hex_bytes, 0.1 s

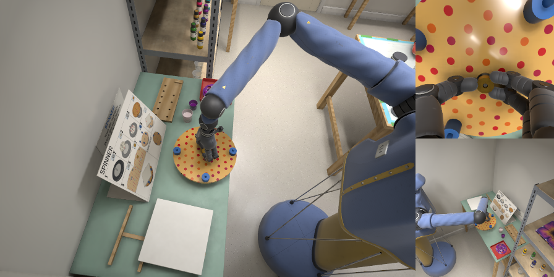R 51 1050 562, 0 100 0, 50 0 -86, 17, tips 0 -22 158, 15 17 159, -15 17 159. Base. Camera 1114, 5 85 52, 100 -6 0

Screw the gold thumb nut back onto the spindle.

8067FD8037FD804A5DFBC800800800800800800800800800800800800
